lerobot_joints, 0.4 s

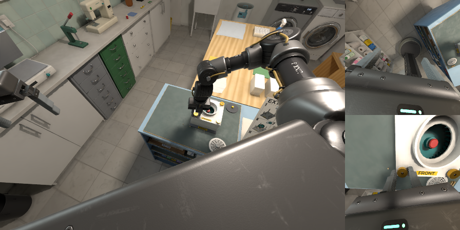R joints 86 41 -116 111 -64 -13 3, 441 -291 117, 0 0 -100, -42 -91 0, 32. L joints -47 137 72 127 -81 32 172, 411 280 453, 0 0 -100, 0 -100 0, 110. Torso joints 938. Base. Head -20 58. Camera 115 -24 739, 50 -18 -85, -34 -94 0
{"right_j1.pos": 85.8, "right_j2.pos": 40.9, "right_j3.pos": -116.0, "right_j4.pos": 110.9, "right_j5.pos": -64.1, "right_j6.pos": -12.7, "right_j7.pos": 2.5, "right_grip.pos": 29, "left_j1.pos": -46.8, "left_j2.pos": 137.2, "left_j3.pos": 72.4, "left_j4.pos": 127.4, "left_j5.pos": -81.3, "left_j6.pos": 32.3, "left_j7.pos": 172.2, "left_grip.pos": 100, "t1.pos": 937.8, "forward.pos": 0.0, "left.pos": 0.0, "turn_left.pos": 0.0, "pan.pos": -19.9, "tilt.pos": 58.0}

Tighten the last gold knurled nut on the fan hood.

{"right_j1.pos": 87.9, "right_j2.pos": 39.7, "right_j3.pos": -120.7, "right_j4.pos": 111.0, "right_j5.pos": -60.4, "right_j6.pos": -12.5, "right_j7.pos": -55.9, "right_grip.pos": 29, "left_j1.pos": -47.2, "left_j2.pos": 137.1, "left_j3.pos": 72.3, "left_j4.pos": 127.7, "left_j5.pos": -81.0, "left_j6.pos": 31.7, "left_j7.pos": 172.4, "left_grip.pos": 100, "t1.pos": 941.2, "forward.pos": 0.0, "left.pos": 0.0, "turn_left.pos": 0.0, "pan.pos": -19.8, "tilt.pos": 58.0}
